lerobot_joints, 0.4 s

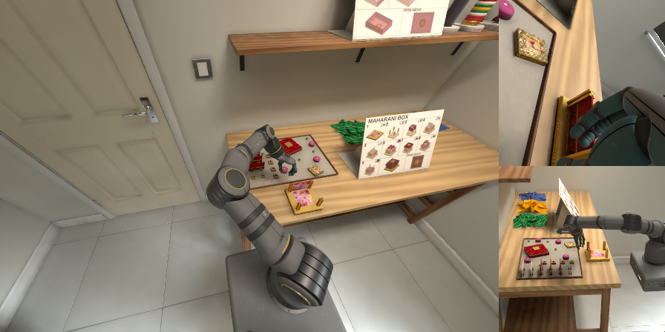R joints -43 64 -75 90 23 76 87, 452 -132 96, -9 1 -100, -48 -87 4, 23, tips 13 22 104, 18 57 105, 4 57 106. Torso joints 510. Base. Camera 16 141 680, 65 -15 -75, -23 -97 0
{"j1.pos": -43.1, "j2.pos": 64.0, "j3.pos": -74.8, "j4.pos": 90.1, "j5.pos": 22.6, "j6.pos": 76.1, "j7.pos": 87.3, "grip.pos": 28, "thumb_x.pos": 13.0, "thumb_y.pos": 21.9, "thumb_z.pos": 104.1, "index_x.pos": 17.8, "index_y.pos": 56.7, "index_z.pos": 105.2, "middle_x.pos": 3.7, "middle_y.pos": 57.4, "middle_z.pos": 105.5, "t1.pos": 510.2, "forward.pos": 0.0, "left.pos": 0.0, "turn_left.pos": 0.0}

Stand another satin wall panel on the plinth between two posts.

{"j1.pos": -52.6, "j2.pos": 58.1, "j3.pos": -73.5, "j4.pos": 97.9, "j5.pos": 18.9, "j6.pos": 57.0, "j7.pos": 67.5, "grip.pos": 28, "thumb_x.pos": 13.1, "thumb_y.pos": 21.4, "thumb_z.pos": 104.1, "index_x.pos": 17.8, "index_y.pos": 56.8, "index_z.pos": 105.2, "middle_x.pos": 3.7, "middle_y.pos": 57.5, "middle_z.pos": 105.5, "t1.pos": 510.3, "forward.pos": 0.0, "left.pos": -0.1, "turn_left.pos": 0.0}
